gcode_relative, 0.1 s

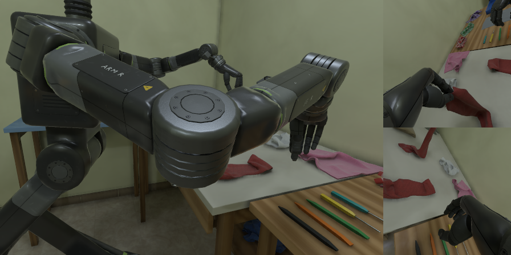R 570 -180 942, 0 0 -100, 53 85 0, 37, tips 15 21 124, 21 73 125, 4 73 125, -12 73 122, -28 75 109. L 542 271 1037, 13 -6 -99, -87 47 -14, 0, tips 17 -40 125, 22 -53 126, 8 -50 127, -13 -47 121, -27 -48 109. Base. Camera 235 -663 1139, 13 96 -26, 99 -12 4

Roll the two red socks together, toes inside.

T1 G91 G1 X0.0 Y0.0 Z0.0 A0.0 B0.0 C0.0 S37.1
T2 G91 G1 X5.4 Y-2.8 Z-7.2 A0.2 B0.3 C-1.8 S0.0
